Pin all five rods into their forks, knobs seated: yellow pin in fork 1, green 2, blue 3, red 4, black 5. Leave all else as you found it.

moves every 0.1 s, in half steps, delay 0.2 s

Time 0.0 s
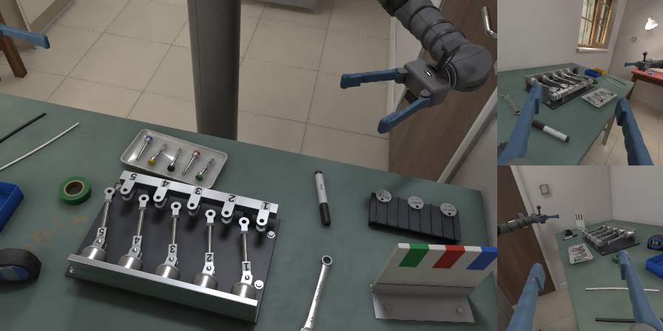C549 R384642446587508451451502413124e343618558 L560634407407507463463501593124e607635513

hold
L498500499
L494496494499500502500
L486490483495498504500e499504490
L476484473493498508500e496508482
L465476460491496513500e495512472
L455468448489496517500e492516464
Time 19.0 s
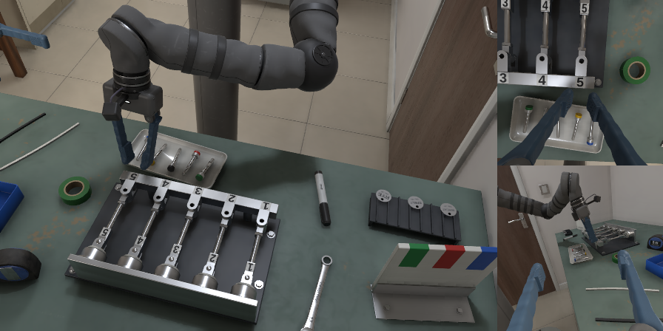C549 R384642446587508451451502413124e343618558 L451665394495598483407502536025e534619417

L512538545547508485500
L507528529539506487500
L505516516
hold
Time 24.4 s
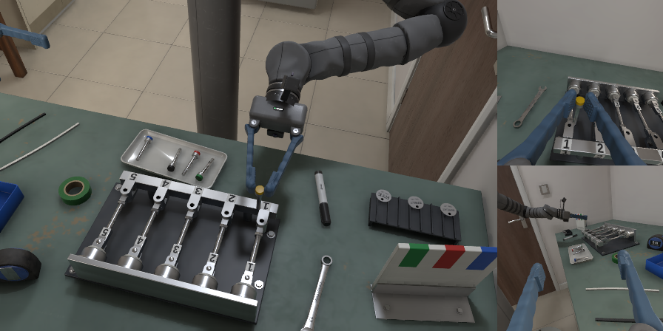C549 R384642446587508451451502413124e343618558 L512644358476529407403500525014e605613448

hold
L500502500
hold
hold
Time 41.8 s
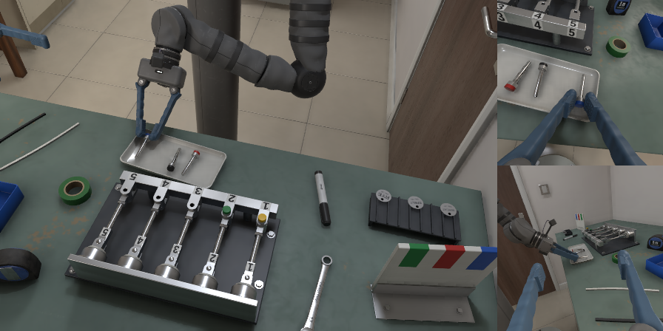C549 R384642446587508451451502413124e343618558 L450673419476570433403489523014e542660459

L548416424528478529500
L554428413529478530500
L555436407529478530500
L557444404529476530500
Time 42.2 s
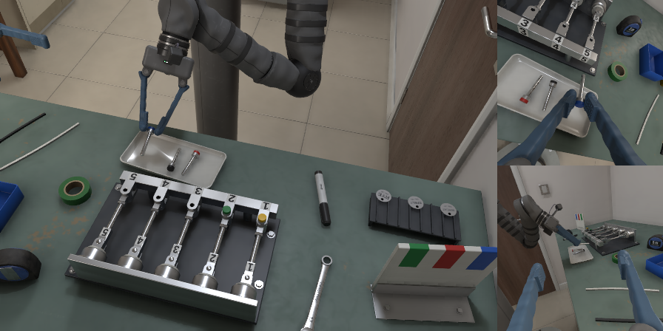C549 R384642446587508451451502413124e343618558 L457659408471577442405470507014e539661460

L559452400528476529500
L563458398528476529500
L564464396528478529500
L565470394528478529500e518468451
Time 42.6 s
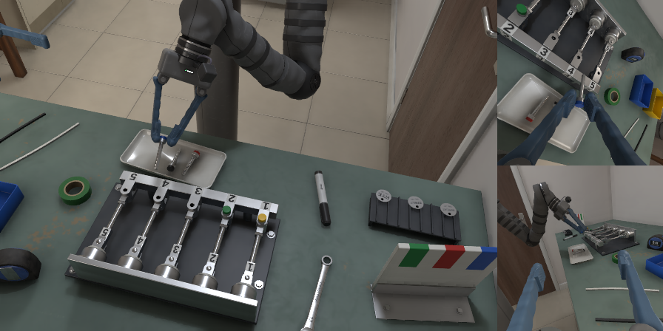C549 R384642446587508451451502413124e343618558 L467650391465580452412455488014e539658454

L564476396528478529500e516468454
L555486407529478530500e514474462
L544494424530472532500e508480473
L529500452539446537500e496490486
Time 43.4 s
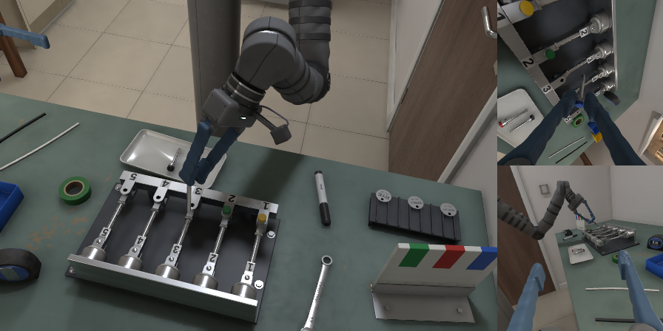C549 R384642446587508451451502413124e343618558 L481646368452580465458443429014e540651444

L500504500567388548500e463506509
L499504502566388550500e459506512
L499504502564394546500e459506512
L500510500545424534500
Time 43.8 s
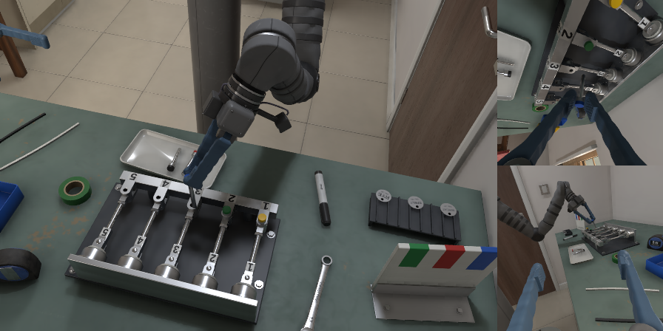C549 R384642446587508451451502413124e343618558 L481647368452580465527475407014e534653446

L500516500
L500514500
L500508500504496502500
hold
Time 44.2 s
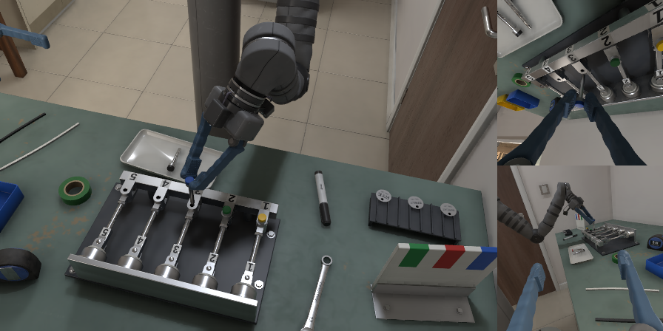C549 R384642446587508451451502413124e343618558 L480649368452580465558499418014e530654448

hold
hold
L500500500504500502500
L500500500505500503500
L500504500
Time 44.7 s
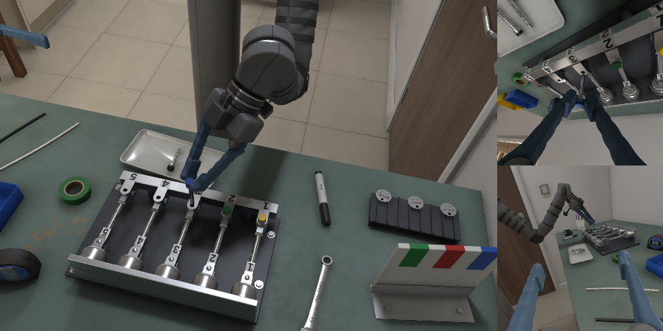C549 R384642446587508451451502413124e343618558 L480649368452581466558501419014e530654448

L500510500
L500514500501500503500
L500514500
L499510502
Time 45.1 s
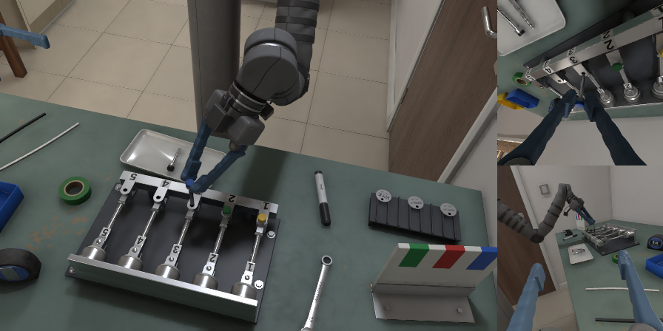C549 R384642446587508451451502413124e343618558 L480651368451581467558503419014e530654448

L499506502500500500500
L500502500
hold
L500500500
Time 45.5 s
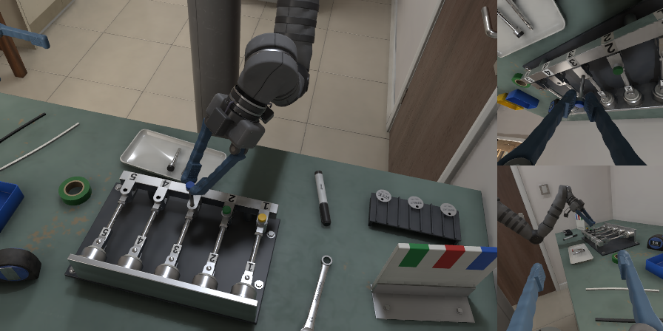C549 R384642446587508451451502413124e343618558 L480652368450580467558503419014e530655449

hold
L500504500
L500514500
L500528500e493510517
L500540500
L500546500
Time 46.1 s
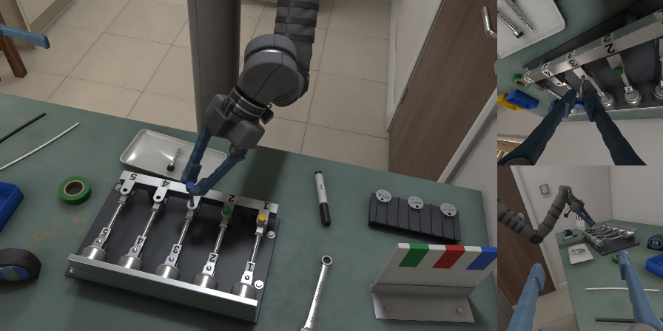C549 R384642446587508451451502413124e343618558 L480653368450580468558503419014e530655450

L500544500
L500536500
L500524500
L500514500500500500511
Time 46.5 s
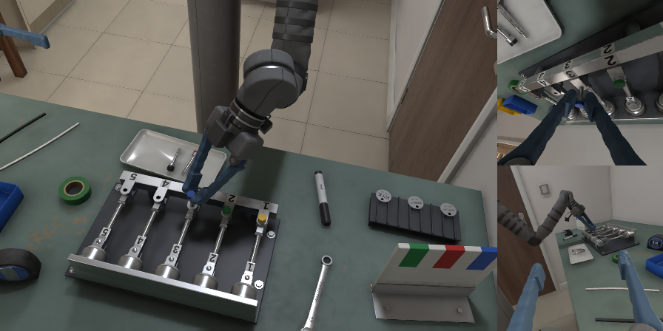C549 R384642446587508451451502413124e343618558 L480660368450580468558503419014e530658454

hold
hold
hold
hold
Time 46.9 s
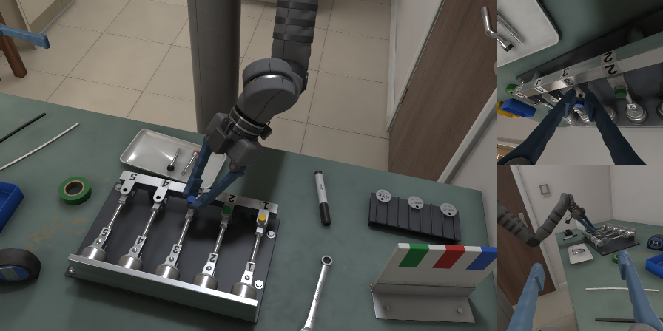C549 R384642446587508451451502413124e343618558 L480663368450580468558503419024e531658455

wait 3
L500480500489506492500
L502460505477512483500
L499456536468516476500e506512522
L495468572466518475500e510528553
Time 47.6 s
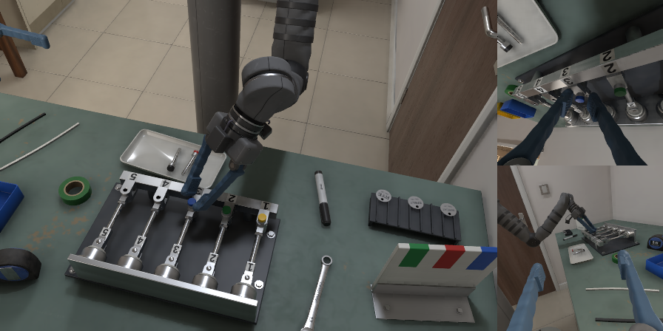C549 R384642446587508451451502413124e343618558 L480660368452580465556497417026e531658455

L492488603464518474500
L491504613464518474500
L490518615466518475500
L490528615466518475500
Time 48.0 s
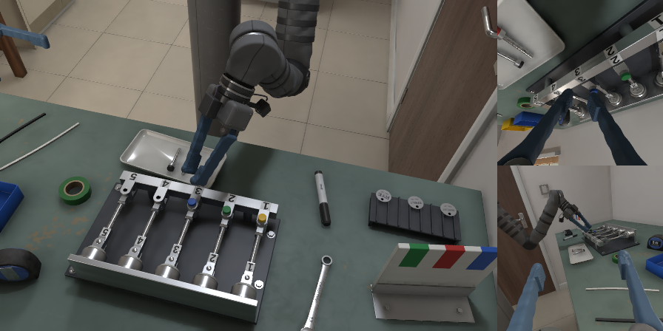C549 R384642446587508451451502413124e343618558 L480657382461578452545471416026e535663466

L492538612466518475500
L490546606466518475500
L493550587466520475500
L494548565465524472500
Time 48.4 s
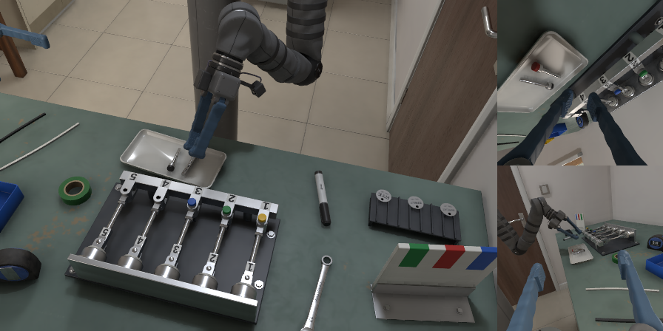C549 R384642446587507451451502413124e343618558 L478662401467573440531448420026e548668483

L497534539463546455500
L497520519461568433500
L499510506459584416500
L502506501459592407500
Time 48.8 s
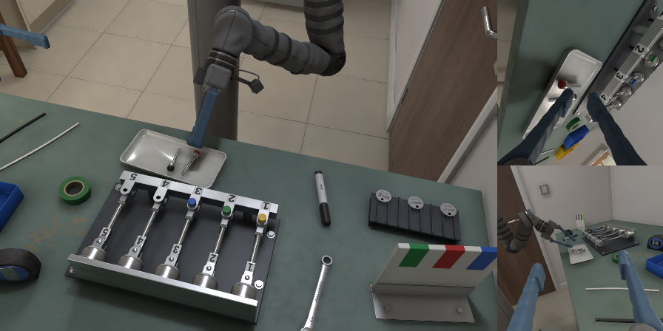C549 R384642446587508451451502413124e343618558 L477669409469567432497428431026e564664485

L503506499459594405500
L503506499459594405500
L503506499459594405500
L501504498459594405500
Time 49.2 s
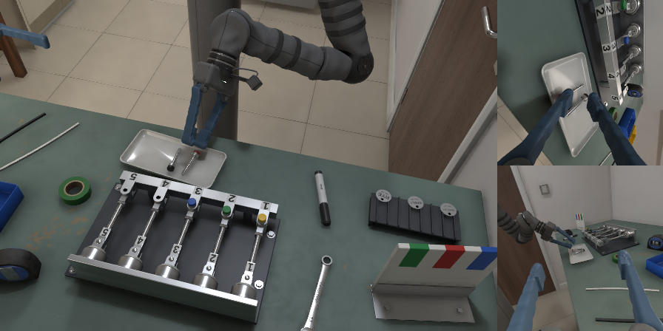C549 R384642446587508451451502413124e343618558 L477669410469566432430436469026e575654465

L501504498459592405500
L501504498460588410500
L503502499473562437500
L502502501487534466500
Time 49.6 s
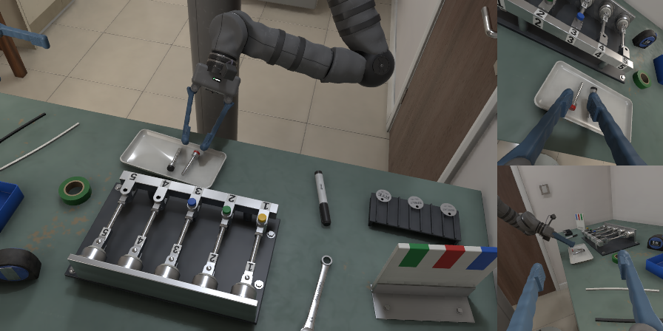C549 R384642446587508451451502413124e343618558 L477670409470566432405484527026e579643450

hold
L499500502499504497500
hold
hold
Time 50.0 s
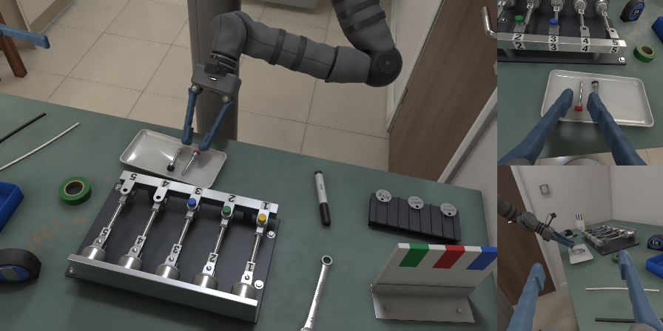C549 R384642446587508451451502413124e343618558 L478670410469567432409500541026e580640447

hold
L498518499500498500500
L497536501
L497542501
L499536502
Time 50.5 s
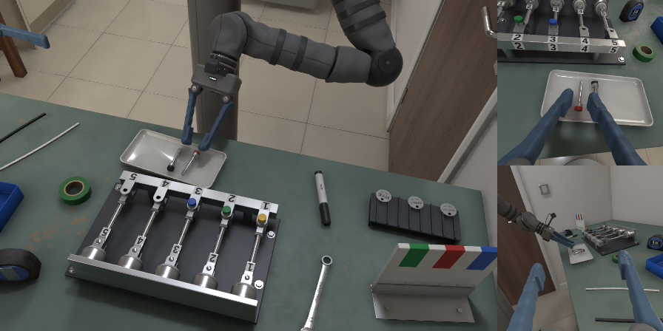C549 R384642446587508451451502413124e343618558 L477672409470567432409500541026e580641447

L499524502
L500516500
hold
hold
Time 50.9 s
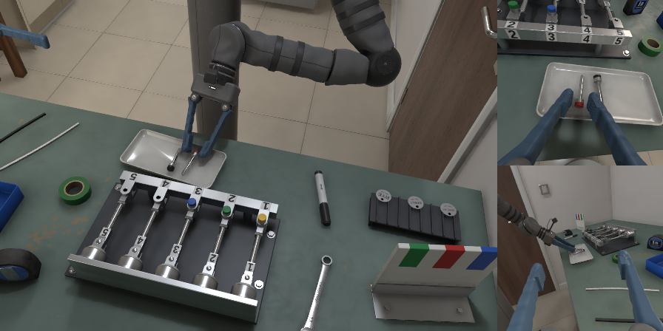C549 R384642446587508451451502413124e343618558 L477677410470567432409500541026e580641448

hold
L500504500500498500490
L500504500500498500490
L500504500500500500490
hold
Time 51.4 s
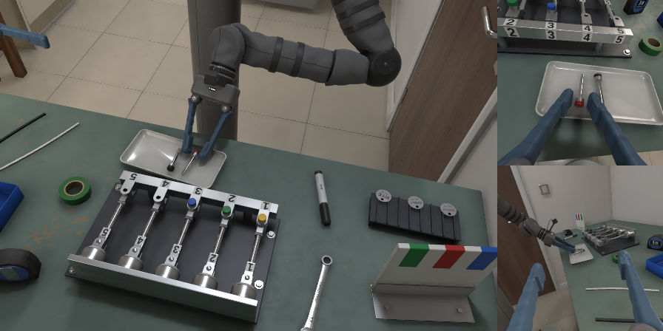C549 R384642446587508451451502413124e343618558 L477678410470566431408500540025e580642449

L500502500503500499483
hold
hold
L500502500500500500500
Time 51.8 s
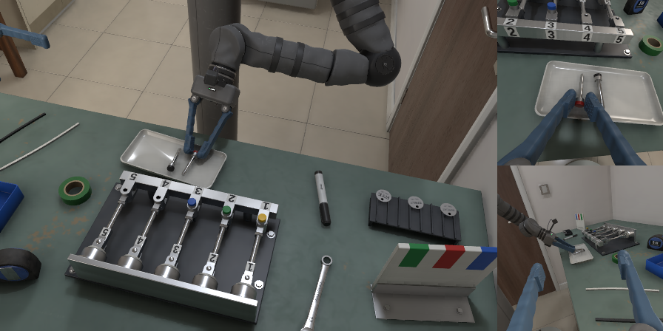C549 R384642446587508451451502413124e343618558 L477678410470567432409500540016e580641448

hold
hold
hold
hold
L500484500511494508500
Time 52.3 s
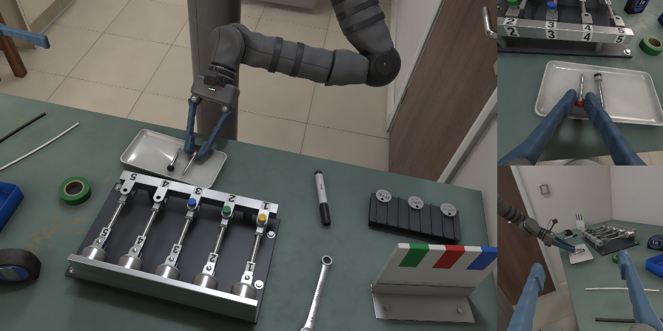C549 R384642446587508451451502413124e343618558 L477678410470567432408500540014e580641448

L498462499523488517500
L493426483528484524500
L486402463531484526500
L478394440531484526500
L473398424534484525500
